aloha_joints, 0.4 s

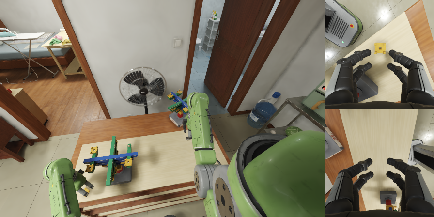R joints 25 -25 85 53 120 148 -69, 433 -358 1050, 0 1 -100, -96 27 0, 32, tips 19 -24 147, 18 24 147, -18 24 147, -18 -24 147. L joints 10 -15 52 59 39 -117 -112, 469 264 887, 0 0 -100, 78 62 0, 40, tips 19 28 147, 18 -28 147, -18 -28 147, -18 28 147. Torso joints 836. Base. Head -25 45. Camera 107 -35 1686, 64 -30 -70, -42 -91 0
[0.169, -0.265, 0.899, 1.031, 0.683, -2.043, -1.955, 0.32, 0.019, 0.028, 0.147, 0.018, -0.028, 0.147, -0.018, -0.028, 0.147, -0.018, 0.028, 0.147, 0.432, -0.442, 1.491, 0.921, 2.091, 2.591, -1.209, 0.25, 0.019, -0.024, 0.147, 0.018, 0.024, 0.147, -0.018, 0.024, 0.147, -0.018, -0.024, 0.147, 0.836, 0.000, 0.000, 0.000, -0.437, 0.779]

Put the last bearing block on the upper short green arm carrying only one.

[0.167, -0.244, 0.866, 1.016, 0.661, -2.002, -1.974, 0.32, 0.019, 0.028, 0.147, 0.018, -0.028, 0.147, -0.018, -0.028, 0.147, -0.018, 0.028, 0.147, 0.432, -0.441, 1.490, 0.919, 2.091, 2.591, -1.208, 0.25, 0.019, -0.024, 0.147, 0.018, 0.024, 0.146, -0.018, 0.024, 0.147, -0.018, -0.024, 0.147, 0.836, 0.000, 0.000, 0.000, -0.436, 0.779]
